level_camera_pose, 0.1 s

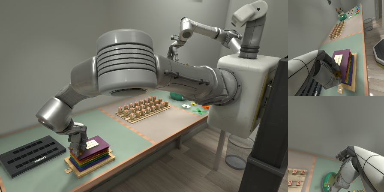R 210 251 1354, 0 100 0, -31 -1 95, 104, tips 9 -10 133, 25 112 135, 7 113 135, -11 113 131. L -225 474 617, -1 100 0, -11 0 -99, 17, tips 16 -33 134, 26 -65 136, 7 -67 135, -11 -47 60. Base. Camera 569, 2 36 93, 100 -5 0
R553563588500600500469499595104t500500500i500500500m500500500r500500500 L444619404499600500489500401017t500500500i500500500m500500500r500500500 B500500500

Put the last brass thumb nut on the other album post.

R552563588 L444619405499600500449500414002t503485495i498508497m500506498
